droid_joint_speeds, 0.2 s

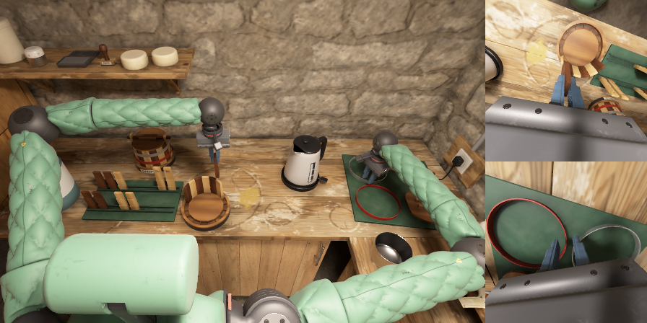R joints 120 82 -123 88 -86 86 -103, 681 -775 981, 0 0 -100, 95 31 0, 26. L joints 115 19 -96 106 113 -86 85, 634 -113 1181, 0 1 -100, 0 100 1, 8. Torso joints 644. Base. Camera -91 -176 1873, 71 -4 -70, -5 -100 0

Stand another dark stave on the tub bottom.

[0.00, 0.00, 0.00, 0.01, -0.01, 0.00, 0.01, 0.76, -0.06, -0.29, -0.23, -0.10, -0.07, 0.30, 1.06, 1.00, 0.002, 0.000, 0.000, 0.00]
